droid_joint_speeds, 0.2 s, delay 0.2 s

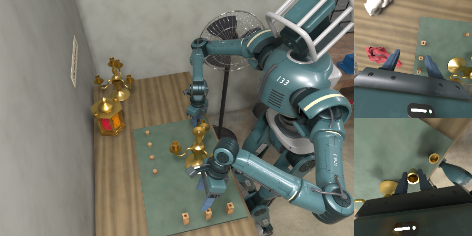R joints 71 42 -86 118 -107 88 128, 378 -136 108, 1 1 -100, -80 -60 -1, 26. L joints 84 64 -71 106 -104 93 32, 498 335 273, 31 8 -95, -11 -99 -11, 66. Torso joints 451. Base. Camera 652 745 1081, -14 -69 -72, -97 23 -3

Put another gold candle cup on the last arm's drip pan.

[0.11, 0.02, -0.01, 0.04, 0.11, 0.02, -1.15, 0.85, 0.00, 0.00, 0.00, 0.00, 0.00, 0.00, 0.00, 0.40, 0.000, 0.000, 0.000, 0.00]
